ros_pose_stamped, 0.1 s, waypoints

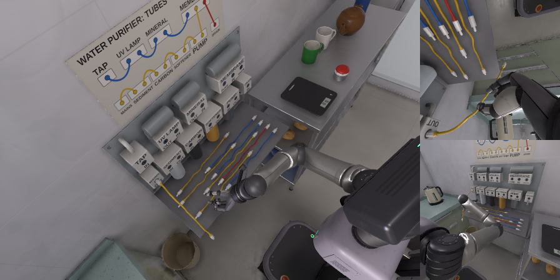R 474 159 950, 84 53 -12, -30 27 -92, 15, tips 12 20 104, 13 59 105, 6 37 62, -8 34 55. Base. Camera 211 270 1786, 43 -31 -85, -75 -65 -15
pose: {position: {x: 0.4744, y: 0.1590, z: 0.9500}, orientation: {x: -0.570, y: 0.484, z: -0.201, w: 0.633}}
gripper: {position: 0.0154}
thumb: {thumb_x: 0.0125, thumb_y: 0.0198, thumb_z: 0.1043}
index: {index_x: 0.0126, index_y: 0.0591, index_z: 0.1054}
middle: {middle_x: 0.0057, middle_y: 0.0366, middle_z: 0.0618}
ring: {ring_x: -0.0084, ring_y: 0.0341, ring_z: 0.0550}
base: {forward: 0.0000, left: 0.0000, turn_left: 0.000}

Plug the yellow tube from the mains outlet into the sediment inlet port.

pose: {position: {x: 0.4322, y: 0.1654, z: 0.9239}, orientation: {x: -0.530, y: 0.577, z: -0.174, w: 0.596}}
gripper: {position: 0.0155}
thumb: {thumb_x: 0.0121, thumb_y: 0.0197, thumb_z: 0.1043}
index: {index_x: 0.0126, index_y: 0.0588, index_z: 0.1054}
middle: {middle_x: 0.0057, middle_y: 0.0364, middle_z: 0.0615}
ring: {ring_x: -0.0084, ring_y: 0.0342, ring_z: 0.0548}
base: {forward: 0.0000, left: 0.0002, turn_left: 0.000}
